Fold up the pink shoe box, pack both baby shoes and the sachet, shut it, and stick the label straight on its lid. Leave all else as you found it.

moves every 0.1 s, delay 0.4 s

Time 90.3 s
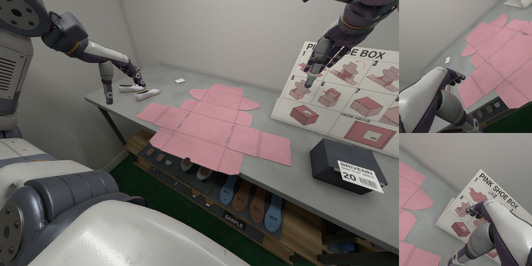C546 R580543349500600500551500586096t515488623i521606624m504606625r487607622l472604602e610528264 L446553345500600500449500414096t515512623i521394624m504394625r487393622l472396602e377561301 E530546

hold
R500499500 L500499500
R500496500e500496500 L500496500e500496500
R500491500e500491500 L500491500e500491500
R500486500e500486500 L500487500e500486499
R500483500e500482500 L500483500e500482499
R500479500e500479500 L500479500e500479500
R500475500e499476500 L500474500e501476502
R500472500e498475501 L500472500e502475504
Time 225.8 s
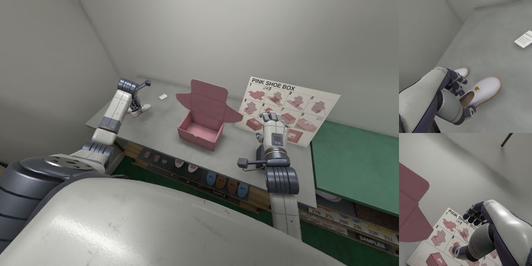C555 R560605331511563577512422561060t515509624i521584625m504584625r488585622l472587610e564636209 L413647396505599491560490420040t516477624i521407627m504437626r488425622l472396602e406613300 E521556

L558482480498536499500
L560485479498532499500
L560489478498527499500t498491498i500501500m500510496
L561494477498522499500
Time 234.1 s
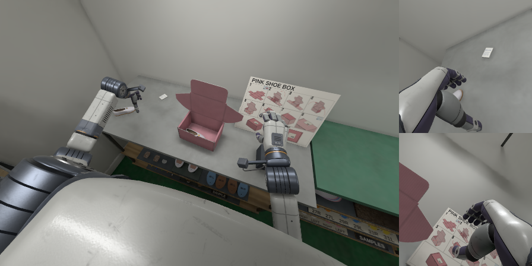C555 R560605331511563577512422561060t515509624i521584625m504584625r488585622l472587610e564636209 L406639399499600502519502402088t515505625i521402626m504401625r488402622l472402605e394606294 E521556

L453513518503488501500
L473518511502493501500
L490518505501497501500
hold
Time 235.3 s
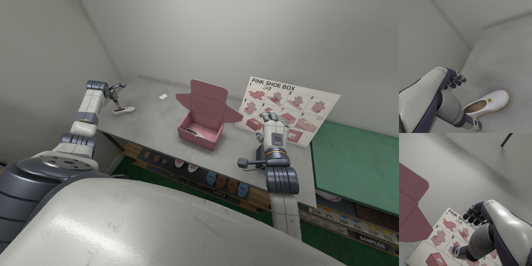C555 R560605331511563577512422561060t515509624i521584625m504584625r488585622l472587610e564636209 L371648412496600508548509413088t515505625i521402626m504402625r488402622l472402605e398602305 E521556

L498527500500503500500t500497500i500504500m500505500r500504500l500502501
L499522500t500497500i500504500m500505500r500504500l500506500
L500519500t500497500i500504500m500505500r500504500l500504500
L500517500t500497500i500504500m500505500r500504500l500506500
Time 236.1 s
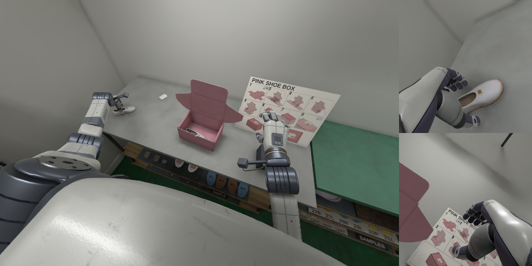C555 R560605331511563577512422561060t515509624i521584625m504584625r488585622l472587610e564636209 L370665412496600508542509410067t515496625i521414626m504415625r488412622l472417609e402604307 E521556

Lt500496500i500505500m500505500r500505500l500505500
Li500505500m500505500r500505500l500505500
Lt500496500i500505500m500505500r500505500l500505500
Lt500495500i500505500m500505500r500505500l500505500
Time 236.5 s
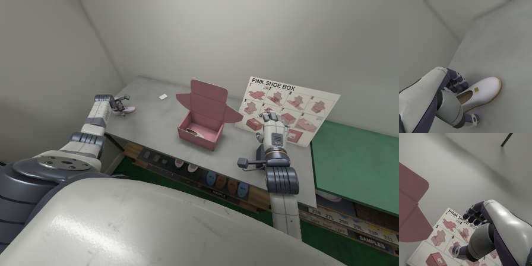C555 R560605331511563577512422561060t515509624i521584625m504584625r488585622l472587610e564636209 L370667412496600508542509410059t515493625i521418626m504420625r488416622l472421609e403605307 E521556

Li500506500m500505500r500505500l500505500
Lt500495500i500506500m500505500r500506500l500505500
Lt500494500i500506500m500505500r500506500l500505500
Lt500494500i500506500m500505500r500506500l500505500
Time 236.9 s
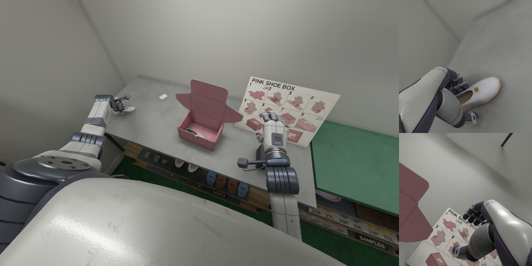C555 R560605331511563577512422561060t515509624i521584625m504584625r488585622l472587610e564636209 L370667412496600508542509410049t515489625i521424626m504426625r488422622l472427609e403605307 E521556

Lt499494500i500506500m500505500r500506500l500505500
Lt499498500i500506500m500503500r500506500l500505500
Lt500493499i500503499m500501499r500507500l500501500
L500500500t501487497i500504498m500502498
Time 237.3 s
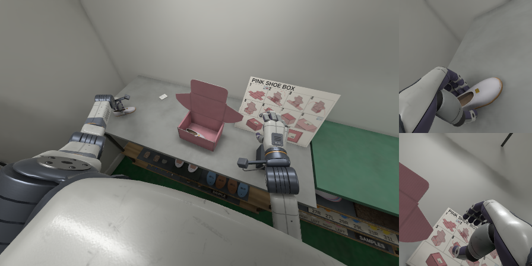C555 R560605331511563577512422561060t515509624i521584625m504584625r488585622l472587610e564636209 L370667412496600508542509410036t516483625i521431626m504432625r488429622l472433609e403605307 E521556

Lt502482496i500506497m500503498r500503499
Lr500504499
Lt500484497i500509498m500505499l501501500
L500494500t499485497r500503499
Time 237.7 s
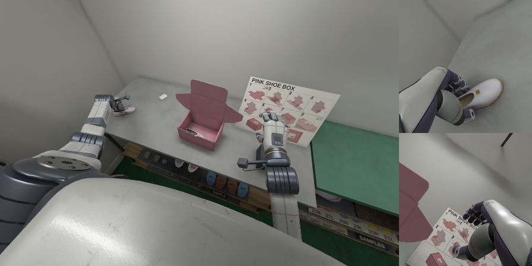C555 R560605331511563577512422561060t515509624i521584625m504584625r488585622l472587610e564636209 L370666412496600508542509410031t515481625i521435626m504435625r488437622l472439609e403605307 E521556

L500483500r500503499
L502471499500501500500l500501500
L506464498500502500500
L518464493500505500500
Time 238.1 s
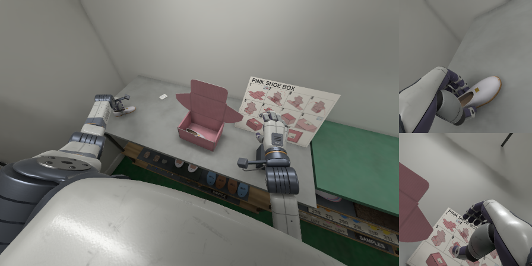C555 R560605331511563577512422561060t515509624i521584625m504584625r488585622l472587610e564636209 L370666412496600508542509410028t517478624i521435625m504436625r488438622l472438609e403605307 E521556

L536470487500509500500
L551478481499514500500
L559482478499516499500
L562484476499517499500e490505476
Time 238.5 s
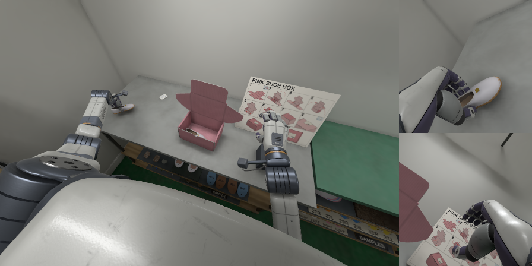C555 R560605331511563577512422561060t515509624i521584625m504584625r488585622l472587610e564636209 L371658411496600508541509409027t516478624i521436625m504437625r487438622l473439609e399604304 E521556

L563486476500517499500e492503480
L563486477500518500500t498485497m500503499e494503485
L563486477499518499500e497503490
L563486477499517499500
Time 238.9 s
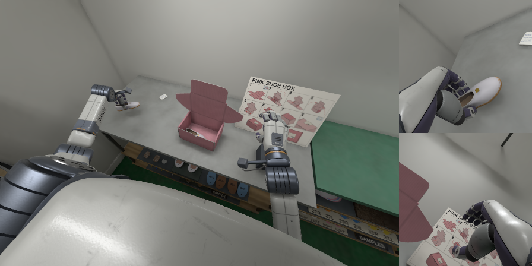C555 R560605331511563577512422561060t515509624i521584625m504584625r488585622l472587610e564636209 L388648405497600508527509404027t516478624i521436625m504437625r487438622l473439609e395606295 E521556

L563485477499517499500
L564486477499517499500
L564487477499517500500
L563489477500515500500
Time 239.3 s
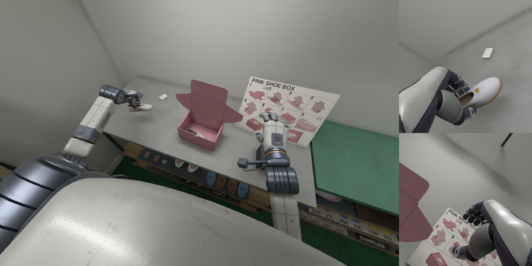C555 R560605331511563577512422561060t515509624i521584625m504584625r488585622l472587610e564636209 L412642396499600508504509400027t516478624i521436625m504437625r487438622l473439609e392608289 E521556

L560492478500513499500
L560494479500512499500
L558497480499511500500
L558499480499510500500
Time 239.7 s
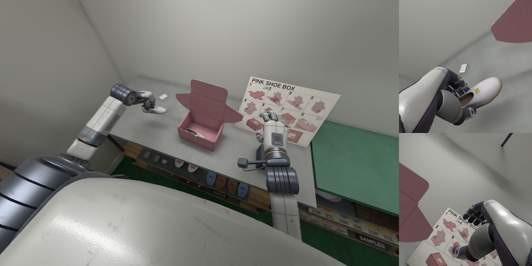C555 R560605331511563577512422561060t515509624i521584625m504584625r488585622l472587610e564636209 L436636387501600508482508402027t516478624i521436625m504437625r487438622l473439609e393609288 E521556

L556500480499509500500
L557501480500509499500
L558500479500509499500
L558500480500509499500
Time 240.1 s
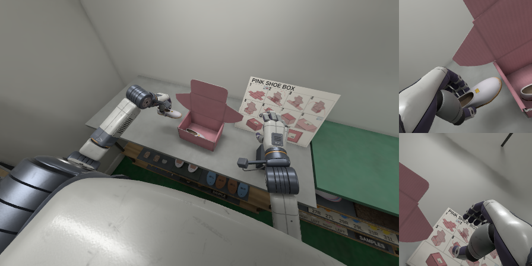C555 R560605331511563577512422561060t515509624i521584625m504584625r488585622l472587610e564636209 L460634378502600507466508406027t516478624i521436625m504437625r487438622l473439609e399613292 E521556

L556500480500509500500
L550500483500508500500
L537500487500506500500
L523500492
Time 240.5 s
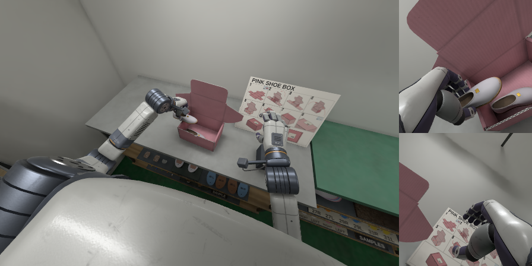C555 R560605331511563577512422561060t515509624i521584625m504584625r488585622l472587610e564636209 L484634369503600506454507412027t516478624i521436625m504437625r487438622l473439609e413619297 E521556

L510501496t498485497r501504499
L503500499
hold
hold
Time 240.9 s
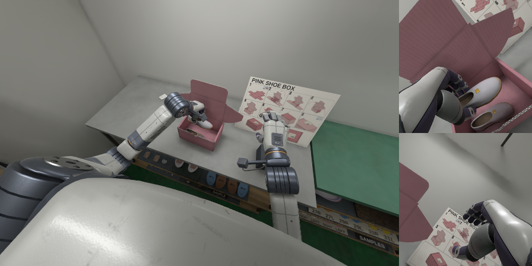C555 R560605331511563577512422561060t515509624i521584625m504584625r488585622l472587610e564636209 L502634363504600506446507416027t516478624i521436625m504437625r487438622l473439609e423622300 E521556

L502510501501500499500
L505521502503500498500
L507533503505500496500
L508536504506500496500
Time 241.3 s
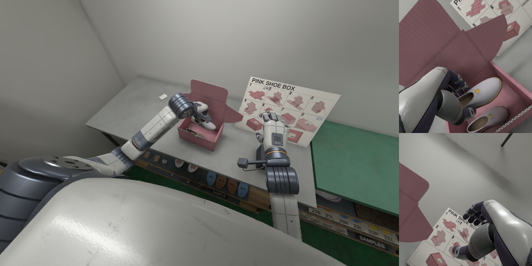C555 R560605331511563577512422561060t515509624i521584625m504584625r488585622l472587610e564636209 L503634363504600506445507417027t515478625i521436625m504437625r488438622l473439609e424622300 E521556

L507537503506500496500
L506535503506500497500
L504532502505500497500
L503528502504500497500
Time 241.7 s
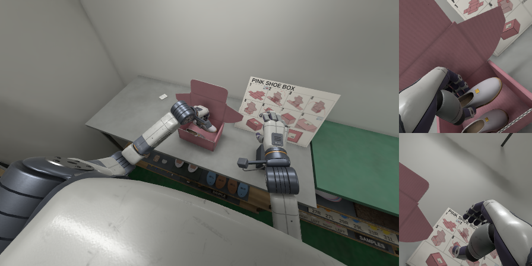C555 R560605331511563577512422561060t515509624i521584625m504584625r488585622l472587610e564636209 L506643364507599510446513417027t515478625i521436625m504437625r488438622l473439609e423624297 E521556

L502523501
L501519500502500499500
L501516500502500499500
L500514500
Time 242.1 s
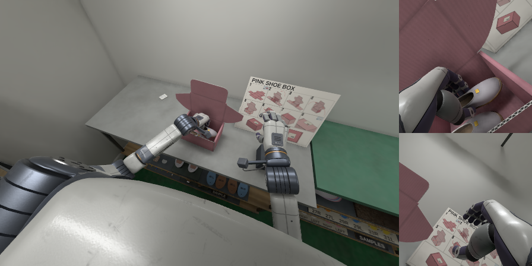C555 R560605331511563577512422561060t515509624i521584625m504584625r488585622l472587610e564636209 L508657365512598518446521418027t515479625i521436625m504437625r488438622l473439609e423628288 E521556

L500509500
hold
hold
hold
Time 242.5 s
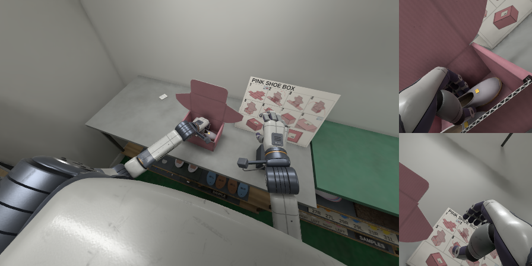C555 R560605331511563577512422561060t515509624i521584625m504584625r488585622l472587610e564636209 L508664366513597520447524419027t515478625i521436625m504437625r488438622l473439609e424629285 E521556

hold
hold
L500499501
hold
Lt500484497m501502500r500504498
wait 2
Lt499492498i500504499m500501499r500502499
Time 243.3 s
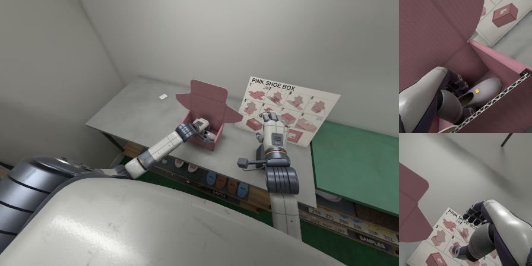C555 R560605331511563577512422561060t515509624i521584625m504584625r488585622l472587610e564636209 L509665366513597520447524419027t515478625i521436625m504437625r488438622l473439609e424629285 E521556

Lt499500500i500501500m499500500r500500501
Lt500502500i500498500m499498500r500498500l500498500
Lt500504500i500496500m500496500r500496500l500495500
Lt500508500i500488500m500488500r500489499l499487500
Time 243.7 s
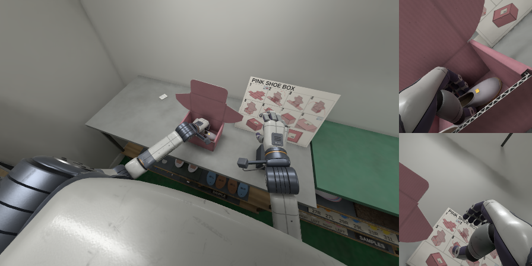C555 R560605331511563577512422561060t515509624i521584625m504584625r488585622l472587610e564636209 L508665366513597520447524419027t515478625i521436625m505436625r488438622l473439609e424629285 E521556

Lt500507500i500489500r500489500l500488501
Lt500503500i500493500r500490500l501488500
Lt500500499l501493499
Lm500497500l500496499
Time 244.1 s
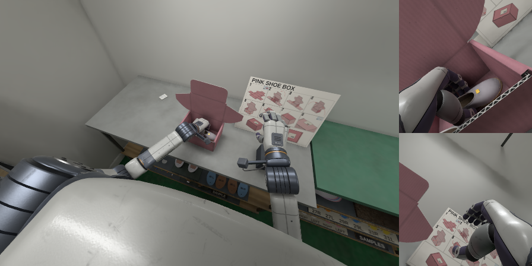C555 R560605331511563577512422561060t515509624i521584625m504584625r488585622l472587610e564636209 L508665366513597520447524419037t515483625i521431626m504431625r488433622l472434609e424629285 E521556

hold
Lt499500500
hold
L499494499
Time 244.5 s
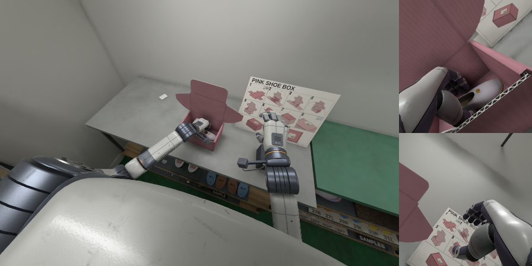C555 R560605331511563577512422561060t515509624i521584625m504584625r488585622l472587610e564636209 L508665366513597520447524419046t515485624i521424626m504425626r487424622l473422609e424629285 E521556

L498484497
L496473494t500499501
L495465492498499501500t500498501m500501500
L493458490495497502500t500498500
L490453490492495504500
L490455491491495505500
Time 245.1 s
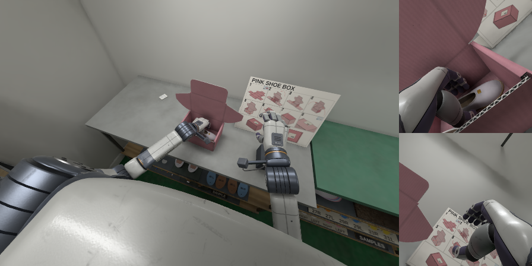C555 R560605331511563577512422561060t515509624i521584625m504584625r488585622l472587610e564636209 L508661365513597520447524419046t515485624i521424626m504423626r487423622l472421609e423629285 E521556

L491465493492496505500
L494478495495497503500
hold
hold
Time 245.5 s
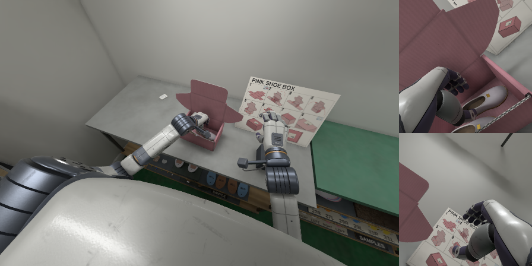C555 R560605331511562577512422561060t515509624i521584625m504584625r488585622l472587610e565636209 L505647362510598516449519416044t515483625i521424626m504424625r487423622l472421609e422627289 E521556

hold
hold
hold
hold
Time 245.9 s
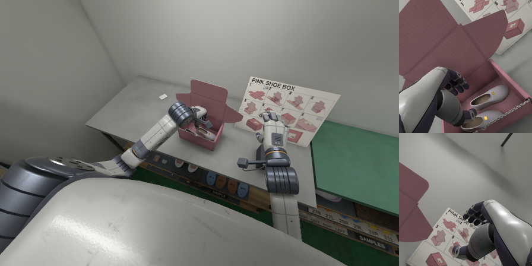C555 R560605331511563577512422561060t515509624i521584625m504584625r488585622l472587610e564636209 L502637359505599509452510413044t515483624i521424626m504424625r487423622l472421609e424626293 E521556

R501500500 B500501500
R503500499 L500499500 B500503500
R505500498 B500505500
R506500498 B500506500
R507500497 B500508500
R509500496 B500510500
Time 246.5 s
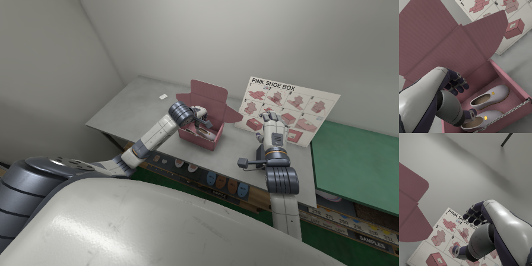C555 R560605331511563577512422561060t515509624i521584625m504584625r488585622l472587610e564636209 L502637359505599509452510413044t515483624i521424626m504424625r487423622l472421609e424626294 E521556

R511500496 B500511500
R513500496 B500513500
R514500495 B500514500
R515500494 B500515500
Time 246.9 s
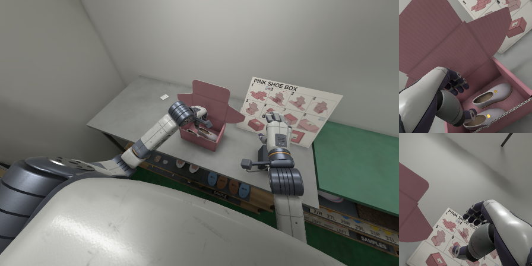C555 R563605330511562577512422561060t515509624i521584625m504584625r488585622l472587610e568635207 L502637359505599509452510413044t515483624i521424626m504424625r487423622l472421609e424626294 E521556

R515500494 B500515500
R516500494 B500516500
R517500494 B500517500
R517500494 B500517500
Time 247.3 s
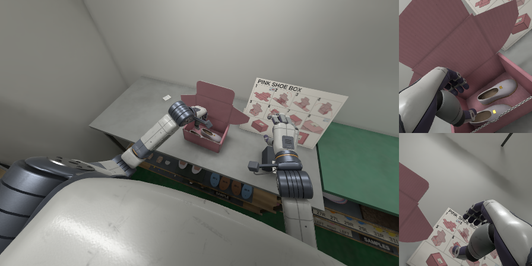C555 R568605328511563577512422561060t515509624i521584625m504584625r488585622l472587610e572634205 L503637359505599509452510413044t515483624i521424626m504424625r487423622l472421609e425626293 E521556

R516500494 B500517500
R517500493 B500517500
R516500493 B500516500
R516500494500501500500 B500515500
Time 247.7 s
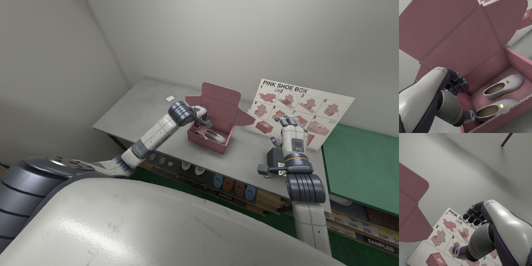C555 R575605326511563577512422561060t515509624i521584625m504584625r488585622l472587610e579632201 L503637359505599509452510413044t515483624i521424626m504424625r487423622l472421609e424626294 E521556

R515500495 B500514500
R514500495 B500513500
R512500496e513491492 B500512500
R511500496e512492493 B500511500
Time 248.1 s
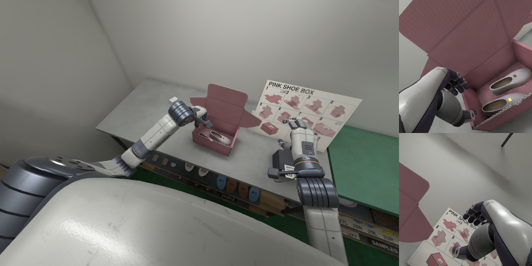C555 R582605323511562577512422561060t515509624i521584625m504584625r488585622l472587610e584629197 L503637359505599509452510413044t515483624i521424626m504424625r487423622l472421609e424626294 E521556

R510500496 B500509500
R507500497 B500507501
R506500498 B500505501
B500504500
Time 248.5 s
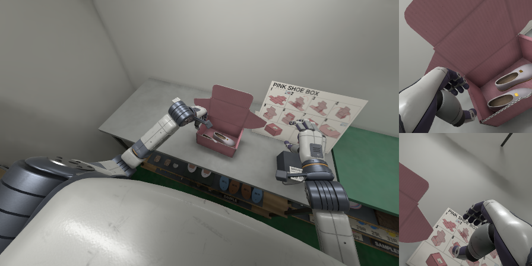C555 R586605321511563577512422561060t515509624i521584625m504584625r488585622l472587610e589626194 L503637359505599509452510413044t515483624i521424626m504424625r487423622l472421609e424626294 E521556

R502500499
hold
hold
R501500500
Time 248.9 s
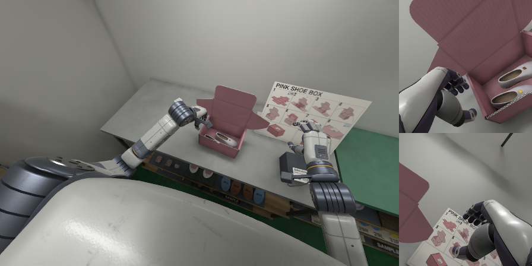C555 R589605321511563577513422561060t515509624i521584625m504584625r488585622l472587610e590625192 L503637359505599509452510413044t515483624i521424626m504424625r487423622l472421609e424626294 E521556

hold
hold
hold
L487499505500496499500t500509500i500491500m500491500r500491500l500491500
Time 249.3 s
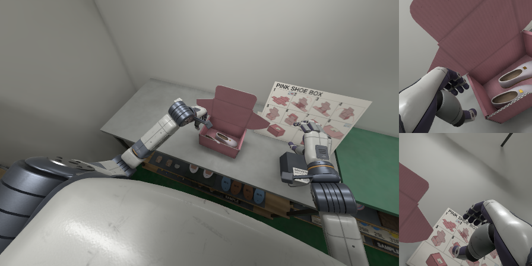C555 R589605320511563577513422561060t515509624i521584625m504584625r488585622l472587610e590625192 L503637359505599509452510413044t515483624i521424626m504424625r487423622l472421609e424626294 E521556

L473498511499492497500t500521500i500479500m500481500r500483500l500484498
L454498519499487496500t500521500m500480500r500483500l501484497
L442497524499483494500i500487499r500486499
L434496529499480494500l500495498
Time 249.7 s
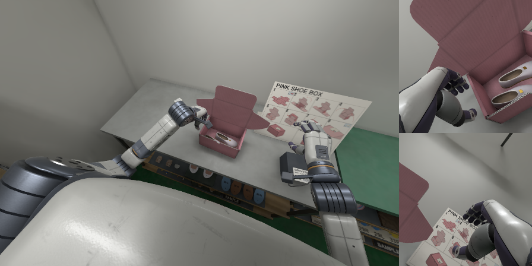C555 R589605320511563577513422561060t515509624i521584625m504584625r488585622l472587610e591624192 L502637359505599509452510413044t515483624i521424626m504424625r487423622l472421609e424626294 E521556

L435497532498479493500
L441499540499477493500m500499500r500499500
L452502549500475492500
L468505560502473492500
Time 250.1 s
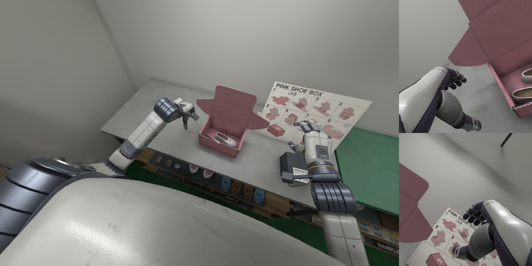C555 R589605320511562577513422561060t515509624i521584625m504584625r488585622l472587610e591624192 L481636368511599509474511404088t515505624i521402625m504403626r487402621l473403606e414624289 E521556

L482508567503472492500
L494510571504472492500
L500511571504473492500
L503511571504473492500
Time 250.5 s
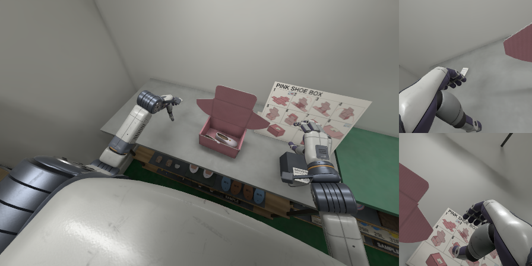C555 R589605321511562577513422561060t515509624i521584625m504584625r488585622l472587610e591624192 L463636383517598512502511401089t515505624i521401625m504402626r487401621l472402606e412623288 E521556

L504511570504473493500
L504511567504474493500
L504512562504477494500
L504515545504484496500
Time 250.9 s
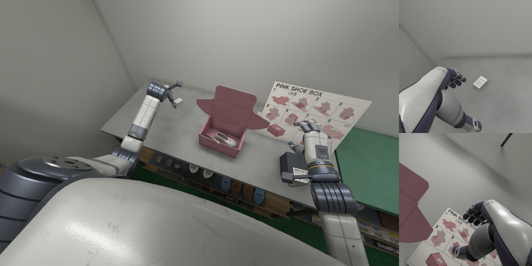C555 R589605320512563577513422561060t515509624i521584625m504584625r488585622l472587610e590625192 L460640414523594524543512410089t515505624i521401625m504402626r487401621l472402606e432622305 E521556

L504519525503491498500
L502516509
hold
hold
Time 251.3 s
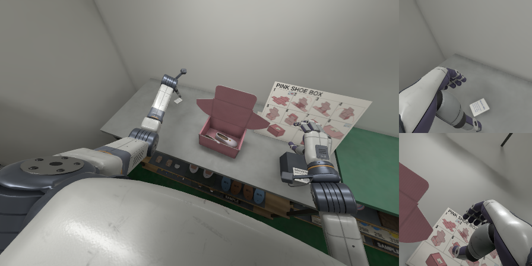C555 R589605320512563577513422561060t515509624i521584625m504584625r488585622l472587610e590625192 L461645436523592533567510426089t515505624i521401625m504402626r487401621l472402606e446614318 E521556

hold
hold
hold
L499511499500498500500t500496500i500505500m500503500r500504500l500503501
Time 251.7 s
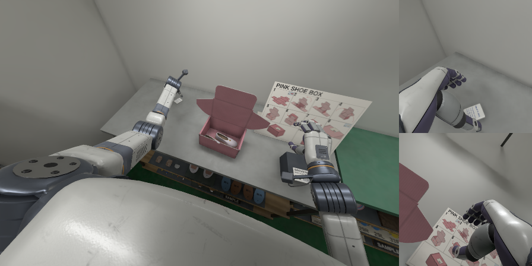C555 R589605321511562577513422561060t515509624i521584625m504584625r488585622l472587610e591625192 L461649440522591536571511430089t515505624i521401625m504402626r487401621l472402606e451609323 E521556

L498521497500497500500t500495500i500506500m500504500r500506500l500504502
L498531495500496500500t500495500i500506500m500504500r500506500l500503501
L498531496500497500500t500495500i500506500m500504500r500506500l500505502
L499528497t500495500i500506500m500505500r500506500
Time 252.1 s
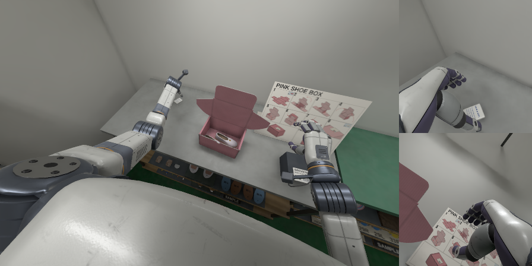C555 R589605320511563577513422561060t515509624i521584625m504584625r488585622l472587610e590624192 L461649440522591536571511430088t515505624i521401625m504402626r487401621l472402606e451609323 E521556

L499523499t500495500i500506500m500505500r500506500l500506501
L500519499t500495500i500506500m500505500r500506500l500504500
L500517499t500496500i500506500m500505500r500505500l499502500
L500510500t500496500i500506500m500505500r500505500l499498499
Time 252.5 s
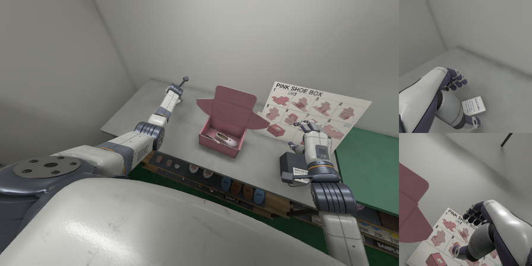C555 R589605320511563577513422561060t515509624i521584625m504584625r488585622l472587610e590624192 L460662438520591537574511433073t515497624i521411625m504408626r487410621l473410609e453609322 E521556

L500504500t500496500i500505500m500505500r500505500l499497498
Lt500495500i500505500m500505500r500505500l499496498
Lt500495500i500505500m500505500r500505500l499492498
Lt500495500i500505500m500505500r500505500
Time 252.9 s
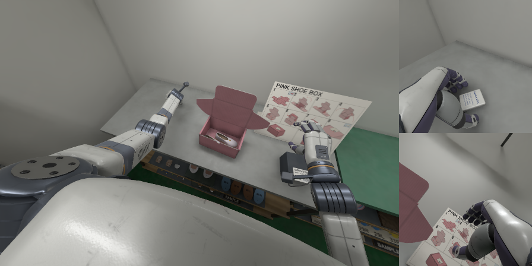C555 R589605321511562577513422561060t515509624i521584625m504584625r488585622l472587610e590625192 L460668438520591537574511433062t515493624i521418625m504414626r488417621l473418611e454607324 E521556

Lt499495500i500505500m500505500r500505500
Lt499495500i500504500m500506500
Lt499495500i500504500m500506500r500505500
Lt500495500i500504500m500506500r500505500
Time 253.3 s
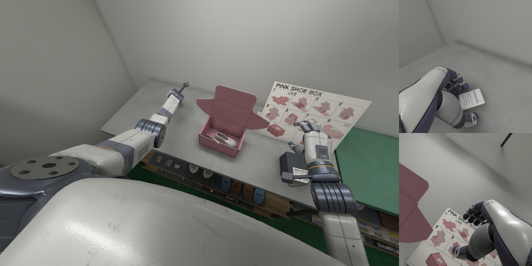C555 R589605321511562577513422561060t515509624i521584625m504584625r488585622l472587610e590624192 L460668438520591537574511433053t516490624i521424625m504420626r488422621l473414610e454607324 E521556

Lt500496500i500504500m500506500
Lt500496500i500504500m500506500r500505500
Lt500496500i500504500m500503500
Lt500501500i500504500m500500499r500505500
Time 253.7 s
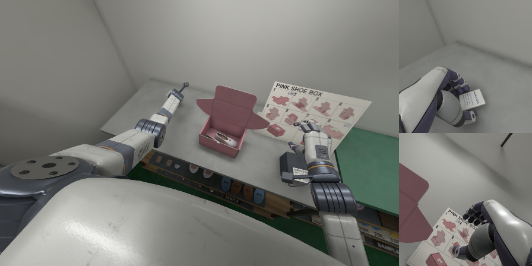C555 R589605321511562577513422561060t515509624i521584625m504584625r488585622l472587610e590625192 L460668438520591538574512433040t515483624i521430625m504427626r488425621l472410609e454607324 E521556

Li500504500r500505500
Li500504500
Li500505500r499505500
Li500505500r499505500
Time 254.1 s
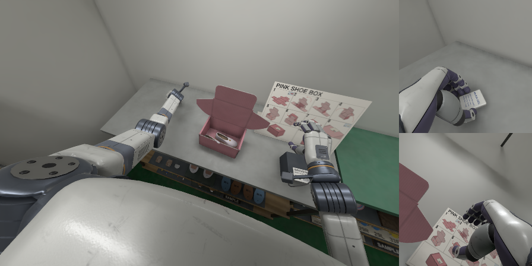C555 R589605321511562577513422561060t515509624i521584625m504584625r488585622l472587610e591625192 L460668438520591538574512433035t515482625i521435625m504430626r488429622l472410609e454607324 E521556

Li500505500r499505500
Li500505500r500506500
Li500505500r500506499
Li500505500r500507499
